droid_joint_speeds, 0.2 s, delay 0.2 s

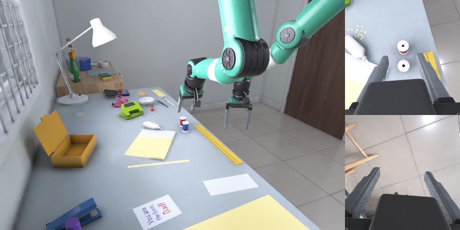R joints -42 33 22 0 -55 42, 272 44 -1, 0 0 -100, 0 -100 0, 80. L joints 24 -34 116 5 -47 -9, 208 275 104, 54 17 -82, 30 -95 0, 50. Torso joints 396. Base. Camera -662 266 459, 91 7 -40, 8 -100 0

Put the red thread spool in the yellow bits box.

[0.00, 0.00, -0.01, 0.00, 0.00, 0.00, 0.00, -0.04, 0.06, -0.36, 0.03, 0.48, -0.02, 0.37, 0.000, 0.000, 0.000, 0.00]
